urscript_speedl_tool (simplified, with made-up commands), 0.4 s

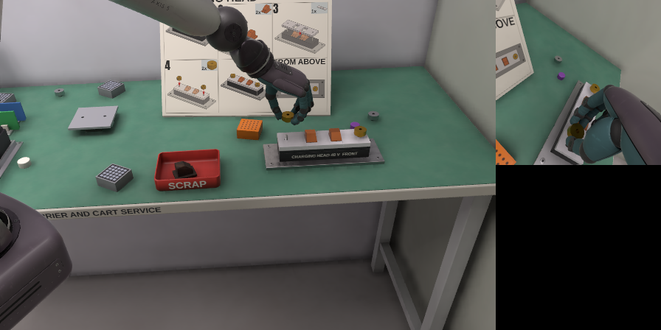R 67 474 827, 2 99 13, 100 -3 9, 17, tips 15 29 125, 21 60 125, 4 62 126, -13 55 122, -28 57 109. Base. Camera 572, -2 59 81, 100 4 0

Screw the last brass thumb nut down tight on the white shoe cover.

speedl(in_tool([-0.015, -0.003, 0.019, -0.01, 0.00, 0.02]), a=5)
rq_move(249)
set_thumb([0.000, 0.000, -0.002])
set_index([0.000, 0.000, 0.000])
set_middle([0.000, 0.000, 0.000])
set_ring([0.000, 0.000, 0.000])
set_little([0.000, 0.000, 0.000])
set_base([0.000, 0.000, 0.000])
